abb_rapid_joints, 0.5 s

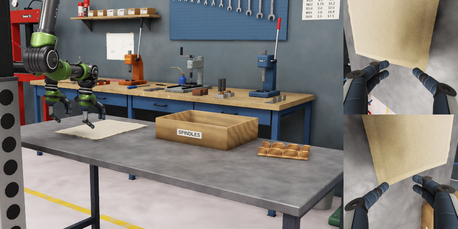R joints -17 -28 113 3 -95 17, 313 -163 83, 49 0 -87, 87 0 49, 50, tips 0 -34 145, 12 33 146, -12 33 147. L joints -38 -22 109 7 -95 38, 313 73 83, 49 -1 -87, -87 0 -49, 49, tips 0 34 145, 12 -33 146, -12 -33 146. Torso joints 839. Base. Camera -1069 -1598 458, 80 58 -17, 59 -81 0
T_ROB_R: MoveAbsJ [-17.4,-27.9,112.6,3.1,-95.0,17.3], vmax, fine, tool0;
T_ROB_R: g_MoveTo 50.1;
T_ROB_R: Set_thumb [0.0,-34.2,145.2];
T_ROB_R: Set_index [11.5,33.0,146.4];
T_ROB_R: Set_middle [-11.5,32.9,146.5];
T_ROB_L: MoveAbsJ [-38.0,-21.6,108.5,7.0,-95.2,37.9], vmax, fine, tool0;
T_ROB_L: g_MoveTo 49.4;
T_ROB_L: Set_thumb [0.0,33.9,145.3];
T_ROB_L: Set_index [11.5,-32.7,146.4];
T_ROB_L: Set_middle [-11.5,-32.5,146.3];
Set_torso [838.8];
Set_base [0.0,0.0,0.0];

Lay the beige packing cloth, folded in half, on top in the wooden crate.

T_ROB_R: MoveAbsJ [-13.6,-8.6,98.6,5.4,-111.8,14.4], vmax, fine, tool0;
T_ROB_R: g_MoveTo 50.3;
T_ROB_R: Set_thumb [0.0,-34.4,145.2];
T_ROB_R: Set_index [11.5,33.2,146.3];
T_ROB_R: Set_middle [-11.5,33.1,146.5];
T_ROB_L: MoveAbsJ [-24.4,-5.3,95.4,9.9,-110.4,26.4], vmax, fine, tool0;
T_ROB_L: g_MoveTo 49.6;
T_ROB_L: Set_thumb [0.0,34.1,145.3];
T_ROB_L: Set_index [11.5,-32.9,146.3];
T_ROB_L: Set_middle [-11.5,-32.5,146.2];
Set_base [0.0,0.1,0.0];
